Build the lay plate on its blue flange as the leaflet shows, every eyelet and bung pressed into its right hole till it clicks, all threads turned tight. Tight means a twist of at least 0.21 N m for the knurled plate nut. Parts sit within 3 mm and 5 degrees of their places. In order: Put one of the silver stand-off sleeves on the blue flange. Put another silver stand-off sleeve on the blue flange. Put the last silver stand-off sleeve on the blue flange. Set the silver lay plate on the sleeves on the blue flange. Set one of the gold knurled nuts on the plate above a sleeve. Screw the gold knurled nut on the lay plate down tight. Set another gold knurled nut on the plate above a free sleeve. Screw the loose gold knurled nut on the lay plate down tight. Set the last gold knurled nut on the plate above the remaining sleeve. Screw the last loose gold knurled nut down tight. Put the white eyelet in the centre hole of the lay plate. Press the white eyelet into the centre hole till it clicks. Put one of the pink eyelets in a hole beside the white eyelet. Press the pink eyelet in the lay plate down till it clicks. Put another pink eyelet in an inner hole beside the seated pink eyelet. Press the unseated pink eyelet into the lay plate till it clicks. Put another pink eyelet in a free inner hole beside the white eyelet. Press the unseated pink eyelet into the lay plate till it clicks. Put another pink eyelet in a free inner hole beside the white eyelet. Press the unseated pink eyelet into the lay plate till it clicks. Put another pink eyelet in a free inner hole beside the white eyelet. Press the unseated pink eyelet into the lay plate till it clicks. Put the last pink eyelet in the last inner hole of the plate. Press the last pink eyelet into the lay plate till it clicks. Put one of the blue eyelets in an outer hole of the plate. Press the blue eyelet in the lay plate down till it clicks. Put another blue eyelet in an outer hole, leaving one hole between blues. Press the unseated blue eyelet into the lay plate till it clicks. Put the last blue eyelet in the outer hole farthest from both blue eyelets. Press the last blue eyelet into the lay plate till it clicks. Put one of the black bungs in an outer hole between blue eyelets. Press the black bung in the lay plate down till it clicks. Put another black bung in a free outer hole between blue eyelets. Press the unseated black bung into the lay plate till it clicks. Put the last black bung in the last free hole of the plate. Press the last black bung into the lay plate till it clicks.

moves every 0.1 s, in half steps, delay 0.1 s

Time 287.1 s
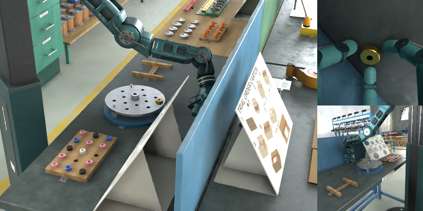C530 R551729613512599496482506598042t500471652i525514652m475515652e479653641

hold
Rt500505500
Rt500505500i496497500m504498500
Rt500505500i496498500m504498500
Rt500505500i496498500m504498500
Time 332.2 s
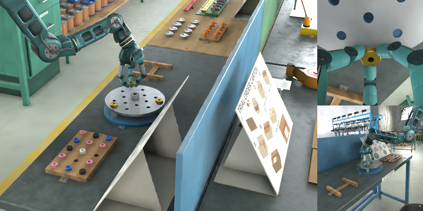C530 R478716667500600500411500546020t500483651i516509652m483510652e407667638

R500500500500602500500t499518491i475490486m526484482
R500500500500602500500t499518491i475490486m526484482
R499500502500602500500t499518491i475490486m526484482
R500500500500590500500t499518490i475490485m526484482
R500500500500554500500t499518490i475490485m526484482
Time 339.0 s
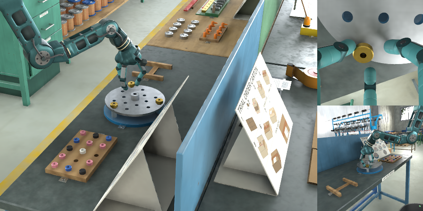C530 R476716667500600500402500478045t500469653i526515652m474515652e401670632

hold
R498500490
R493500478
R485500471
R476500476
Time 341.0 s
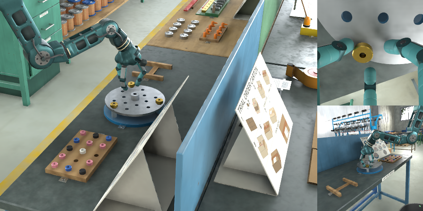C530 R475717666500600500402500478047t500466653i526515652m474515652e401670632

R477498480
R471500491t500504499
R467502498
R465502512t500507498
R468502525t500508498
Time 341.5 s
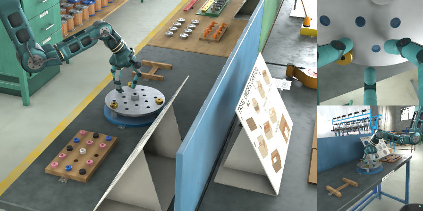C530 R470716661501600499402501479047t500465654i526515652m474515652e396672628

R477500541t500508498
R492500552t500504499
R511502542t500499501
R527502526t500497501
R533500510t500496501
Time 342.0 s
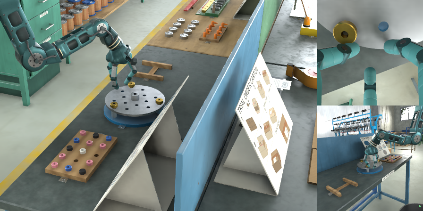C530 R467717670500600500402500478040t500476651i526515652m474515652e395672630

R534500498t500493502
R530500487t500492502
R529500475t500492502
R519500475t500496501
hold
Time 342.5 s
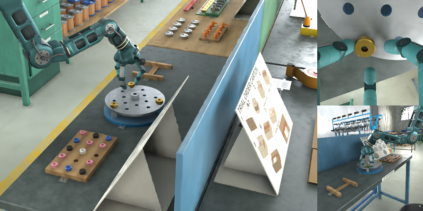C530 R475717668500600500402500478046t500467653i526515652m474515652e401670632

Rt500502500
R499500502
hold
R498500493t500502499
R494500479
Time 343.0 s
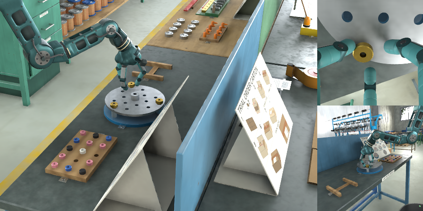C530 R475716667500600500402500478045t500468653i526515652m474515652e401670632

R485500471
R476500476t500503499
R469500487t500504499
R464502498t500506499
R465502512t500507499
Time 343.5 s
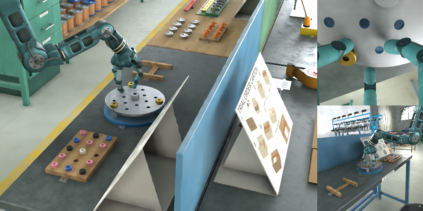C530 R471716662501600500402501479047t500466653i526515652m474515652e397672628

R471500528t500507498
R482500540t500505499
R496500544
R514502536t500497501
R526502525t500496501
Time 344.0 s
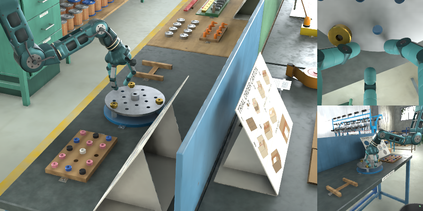C530 R466716668500600500402500478041t500475651i526515652m474515652e394672629

R531500511t500494501
R534498500t500492502
R535500488t500491503
R531500477t500492503
R517502465t500495502
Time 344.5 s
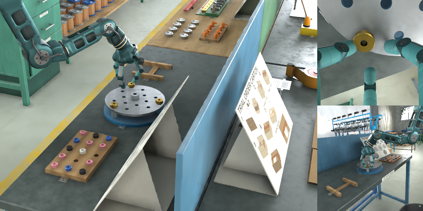C530 R474717670500600500403500478045t500469653i526515652m474515652e400670632

R503500463
R487498470t500502499
R477498480t500503499
R471500491
R467502498t500506498
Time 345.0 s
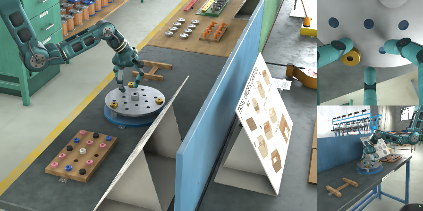C530 R473716662501600500402501478048t500464654i526515652m474515652e398671629

R467502511t500507498
R468500525t500509498
R477500541t500508498
R494500550
R513502540t500499500
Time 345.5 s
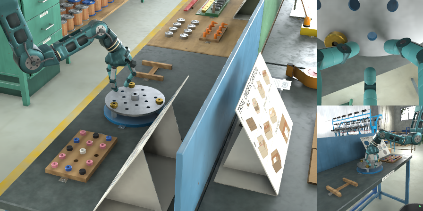C530 R466716666500600500402500479040t500475651i526515652m474515652e394672628

R526502525t500497501
R532500509t500495502
R533498499t500494502
R528498501t500493502
R525496508t500493502
